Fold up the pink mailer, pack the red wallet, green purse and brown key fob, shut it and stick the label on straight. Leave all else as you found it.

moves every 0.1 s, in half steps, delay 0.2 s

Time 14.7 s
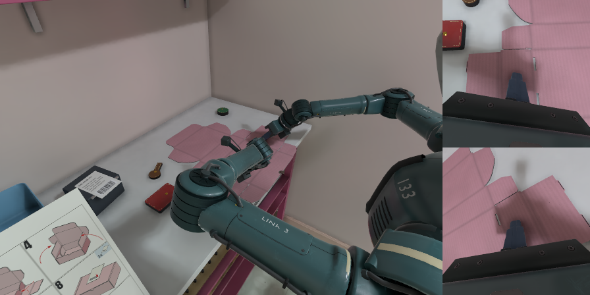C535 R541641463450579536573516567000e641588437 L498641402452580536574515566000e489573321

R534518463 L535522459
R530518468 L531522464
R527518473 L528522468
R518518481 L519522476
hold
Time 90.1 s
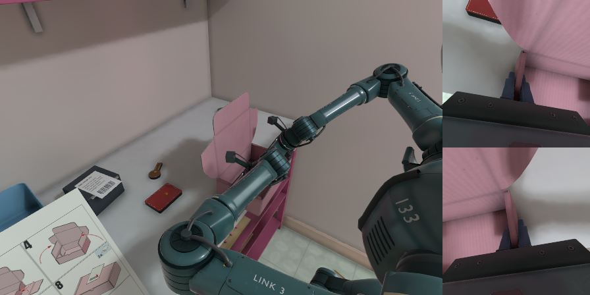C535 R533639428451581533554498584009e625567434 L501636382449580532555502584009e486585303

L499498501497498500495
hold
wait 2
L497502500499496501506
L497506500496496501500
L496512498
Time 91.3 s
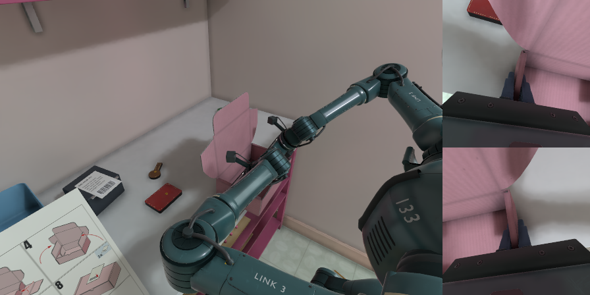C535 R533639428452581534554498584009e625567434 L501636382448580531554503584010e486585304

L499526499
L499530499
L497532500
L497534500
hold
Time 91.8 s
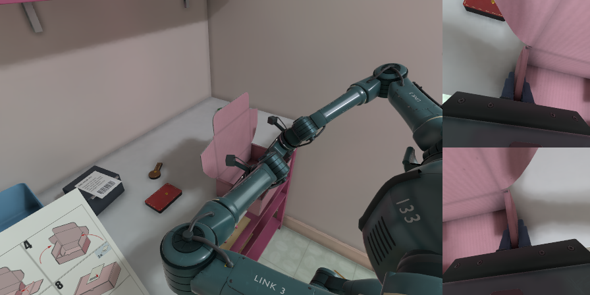C535 R533639428451581534554498584009e625567434 L501639382449580531554502584010e486587304

hold
hold
R500512500 L494520500
R501510501 L494510500
R501504501 L496504501
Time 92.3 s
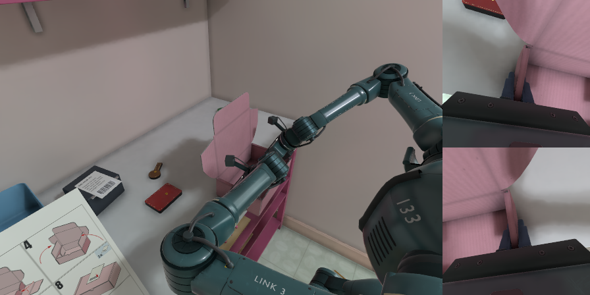C535 R533639428451581534554498584009e625567434 L502639382450581531554502584010e486587304

R500500503 L494500503
R495494513 L490496512
R492492524 L485492525
R489492532503500497500 L482494534
R488496536503502497500 L481498538498498504500
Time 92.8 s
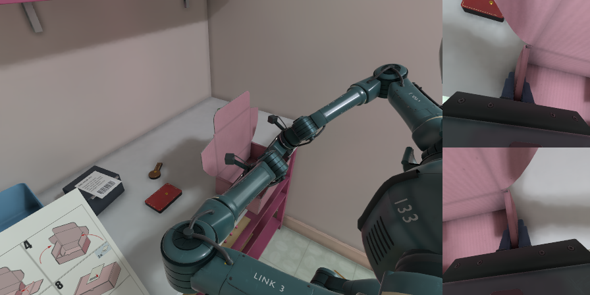C535 R533638429450580535554497584009e626567434 L501639383449580531555503584010e486586304

R488500539 L481500541
R488500539 L481502541
R489504535 L482504536499498501500
R491508528501500499511e484494498 L485508528499498501510
R495506515e487494498 L491508514
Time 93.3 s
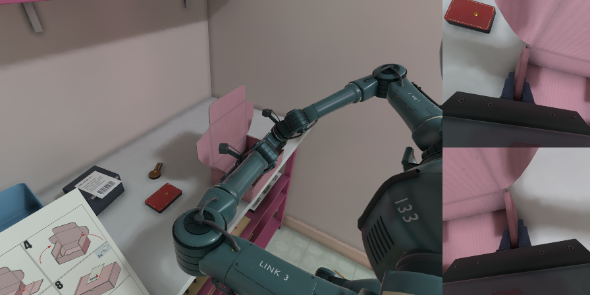C535 R529638440451580536556497583009e625567434 L496638395449580531556503583010e490585310

Re494500500
R500504500501500499500 L501504501
R500502500500500500514 L501504501500500500514
R499502501497502503500 L501502501504504499500
R500498500494504506511 L501498499506506497511
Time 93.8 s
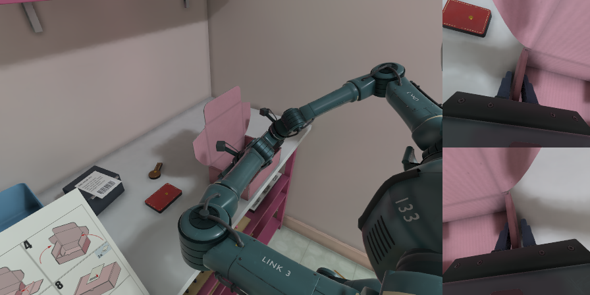C535 R528638443452580536556496583024e623566434 L495639397448580530555504583024e492586313

R503486497 L506484497506504497500
R509470492 L511468495
R517452486 L520450489
R523442484 L524440482
R530438480 L530438477
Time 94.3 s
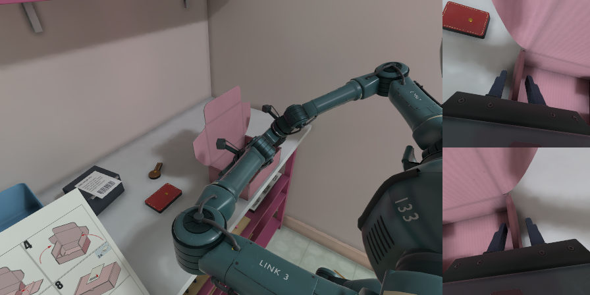C535 R529635442451580535557500582040e626566434 L496635397451580535558500582040e490584310

R536438477499500499500 L533438474497500497500
R536440482492500488500 L532440472490500490500
R531446487486500480500 L525446474485500481500e500480497
R519468493490500484500 L513468485489500486500
R506490497496500493500
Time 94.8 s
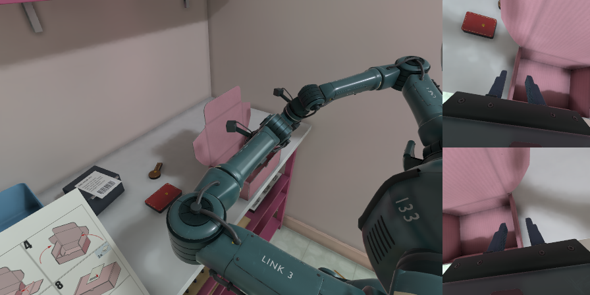C535 R539617437455583532557500582040e636561432 L505617390455583532558500582040e489575309

L500500500
hold
hold
hold
R504496516500510500540 L495500491500488494540
R508490534499522499500e494488497 L489500483502476487540
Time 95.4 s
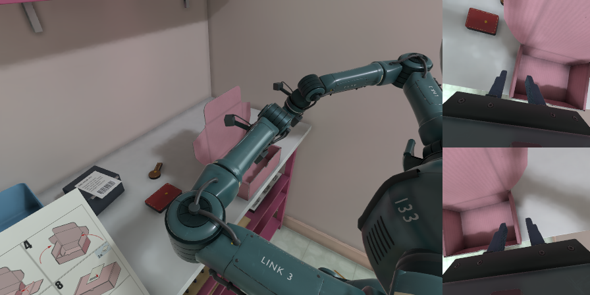C535 R540614436459587529557500582040e636559431 L506614389459586529557500582040e489574309

R511484553500530497500e492486497 L482500473500464483540
R515480565500536497500e490490498 L478500463500456480540
R518478577500540497500e489488497 L474500456501448477540e486494474
R519476584501542499500 L469500450501444477536e484478466
R522474587501540499500 L467498448499444479500e485470464
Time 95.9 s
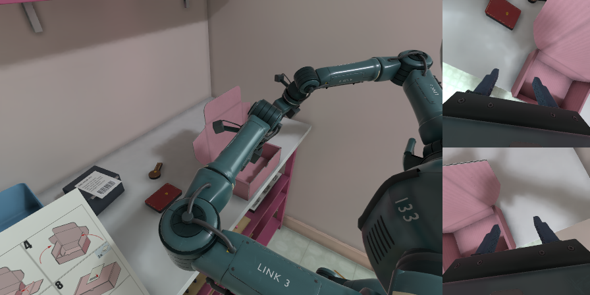C535 R543611449469588537576499565075e635557431 L501614381464592518530493595076e488575306

R522474587501540499500 L469496447499444479500e484478460
R521476585501540499500 L469498447499444479500e485478459
R521476585501540499500 L469498447498444480500e486484456
R522474587501540501500 L471496453499446482500
R521476585503540503500 L476498460498450483500e491496470
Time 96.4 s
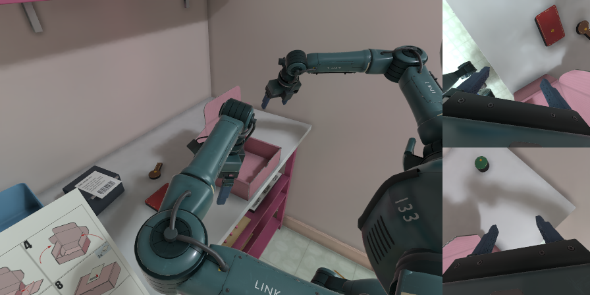C535 R549604473487587547595497532080e630554430 L493613367478598501475493596107e483569296

R518478580503538503500 L481500468498458486500e495484474
R517480573501536504500 L486498477499468490500e498484483
R514482558501532504500 L495498489497484494500e499496493
R509488541501524501500 L497500497499496499500
R504494521501514501500
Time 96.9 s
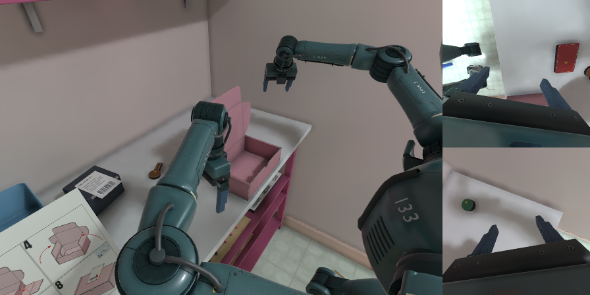C535 R554597494502587549600499496080e618553430 L488613358491599494439500579107e481566287

R501498507
hold
R500500500
hold
B504496507
B512489519
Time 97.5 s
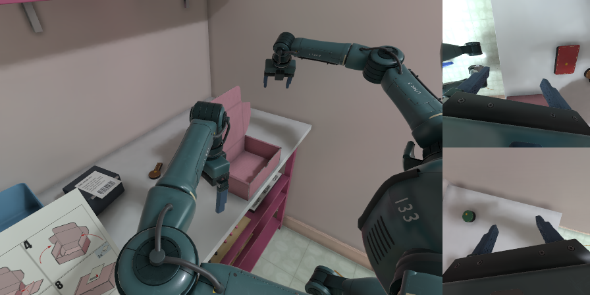C535 R555596498506587549599500487080e613553429 L487613358492599494439500579107e481567287

B520481532
B527475542
B531472549
B534470553
B533471552
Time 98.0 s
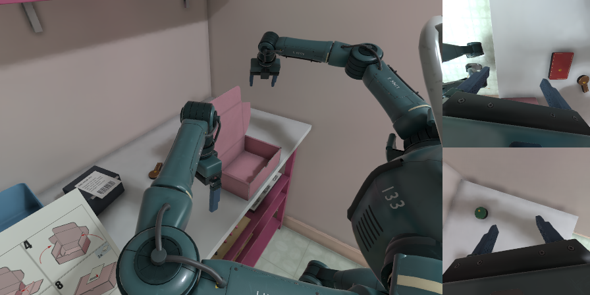C535 R537596504502587550600501496080e601553440 L482613358492599493432500573107e481567287

B530473548
B525478540
L502500499 B518484529
B510491516
hold
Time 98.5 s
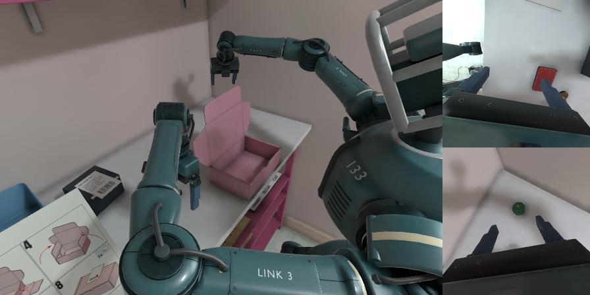C535 R496596511493587549599500514080e571553460 L469613358494599492420500560107e482567288

hold
hold
hold
hold
hold
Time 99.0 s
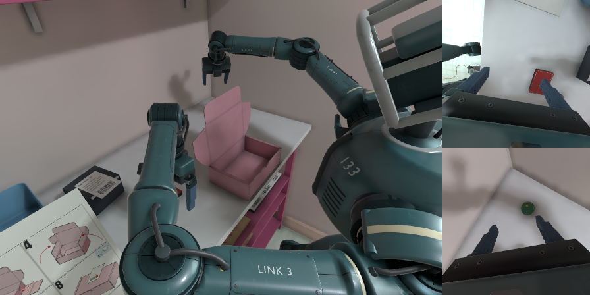C535 R490596511491587549599500517080e566553462 L467613357494599491418500557107e482567288

L489498519
L477496543
L464498562
L455504576
L455528580
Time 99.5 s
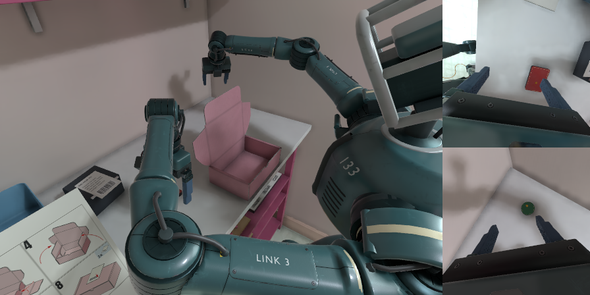C535 R490596511491587549599500517080e566553462 L463612363494599491418500557107e482566293

L457552575
L465566560
L476568541
L486556525
L493542512
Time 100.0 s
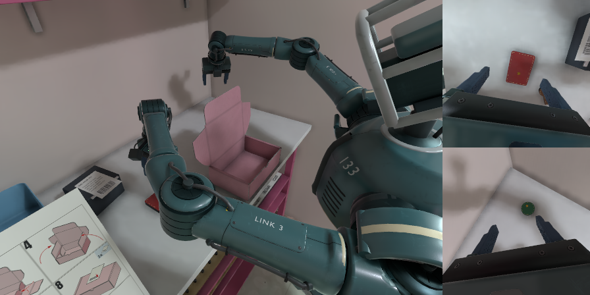C535 R490596511491587549599500517080e566553463 L453623382494599491418501557107e485571316

L496522504
L498508501
hold
hold
hold
